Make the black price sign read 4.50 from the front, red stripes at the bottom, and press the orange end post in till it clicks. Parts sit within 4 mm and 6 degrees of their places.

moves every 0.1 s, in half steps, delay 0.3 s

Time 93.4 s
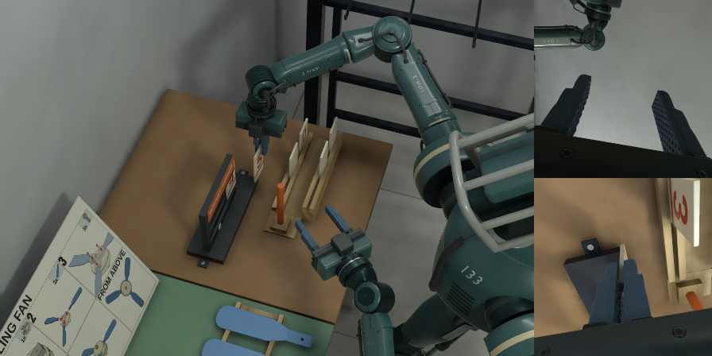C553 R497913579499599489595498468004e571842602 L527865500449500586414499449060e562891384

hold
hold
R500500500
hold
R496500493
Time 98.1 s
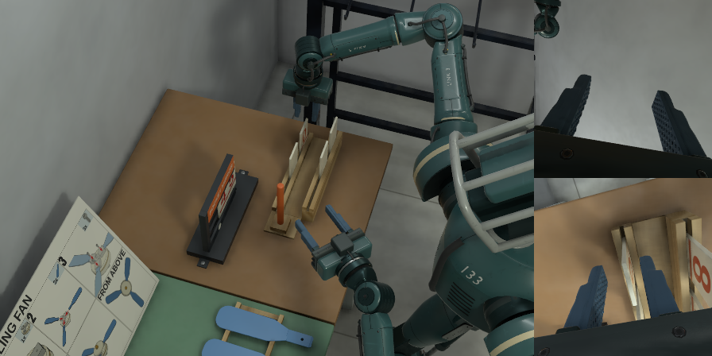C553 R525914605499600500595501469029e599838607 L527865500450500586414499450060e562891384

R500500500
R500498500500500500480
hold
hold
hold
hold
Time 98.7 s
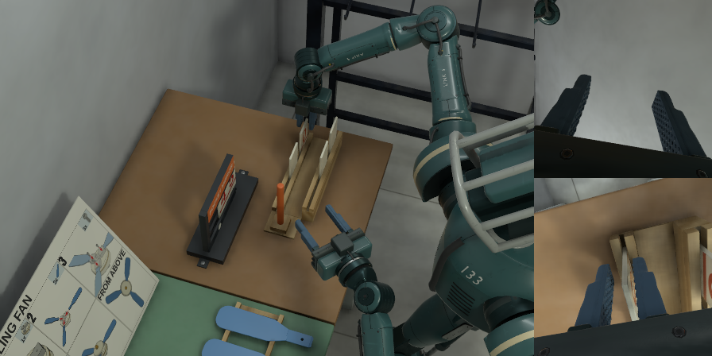C553 R525921605499600501595501468020e597840608 L527865500450500586414499450060e562891384

hold
hold
hold
hold
hold
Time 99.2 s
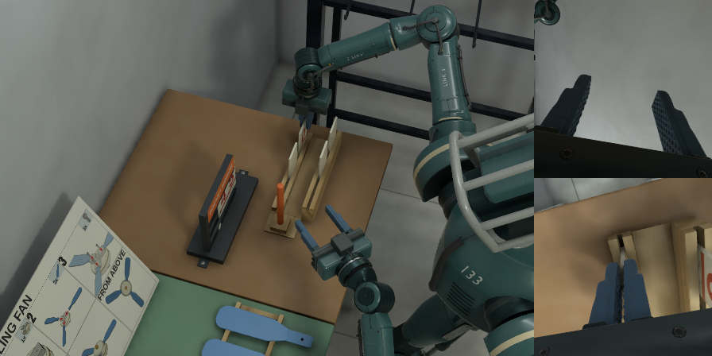C553 R525920605499600501595501469005e597840608 L527865500450500586414499450060e562891384

hold
hold
R500472500
R495446498
R472450485496500502500
R446472469494500501500
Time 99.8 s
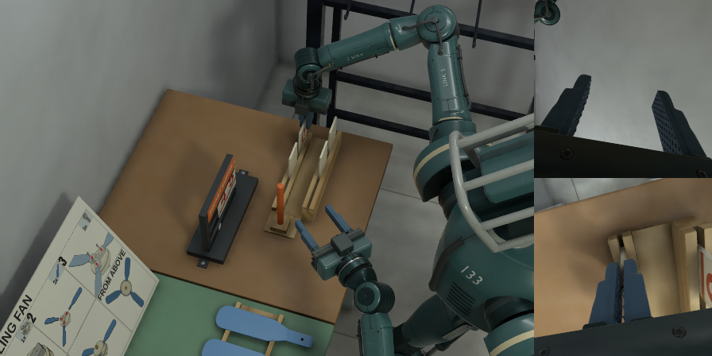C553 R525920605500600501595501469004e597840608 L527865500450500586414499450060e562891384

R431494462493500499500
R426504457492498502500e434588516
R434508460492496502500e439638516
R454508472494500501500e442668505
R468510483496504500500
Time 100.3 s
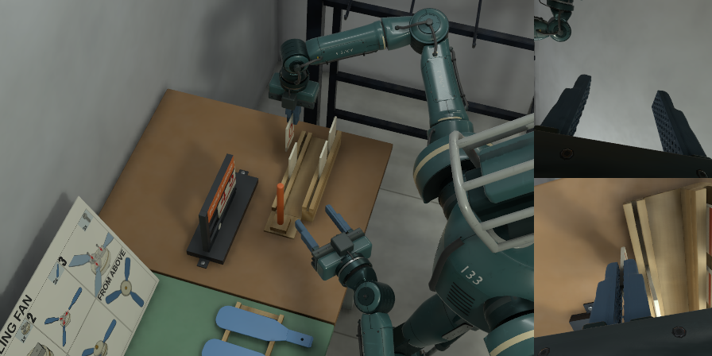C553 R515911600499600497595500469004e590845609 L527865500449500586414499449060e562891384

R468506483498502501500
R467504479498500501500
R464504478496498502500
R448512469495498503500e449528470
R428518456492500502500e435518462
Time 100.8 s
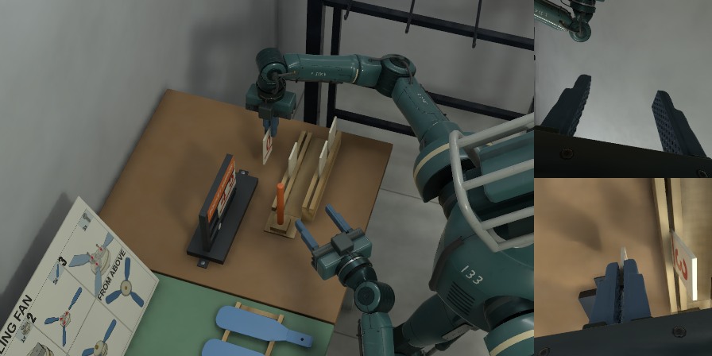C553 R503913593498600492595499468004e575880608 L527865500450500586414499450060e562891384

R444512466e450508469
R477504487499500503500
hold
hold
R495494494
